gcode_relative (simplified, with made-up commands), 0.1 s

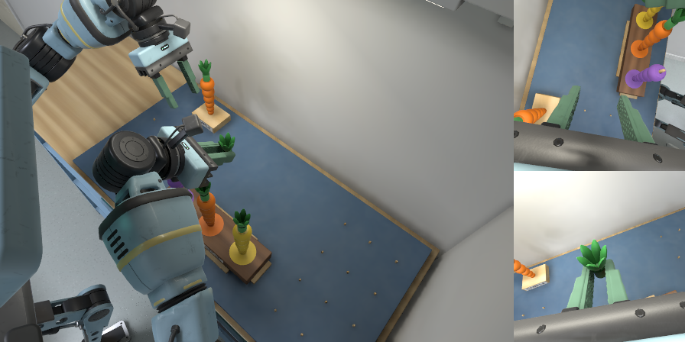R 587 24 242, 80 16 -57, 19 -98 -1, 17. L 572 201 244, 16 -44 -88, -93 -36 1, 52. Base. Camera 449 -342 774, 27 47 -84, 88 -47 3

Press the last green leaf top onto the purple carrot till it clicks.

T1 G91 G1 X-20.0 Y11.5 Z-3.1 A0.0 B0.0 C0.0 S0.2
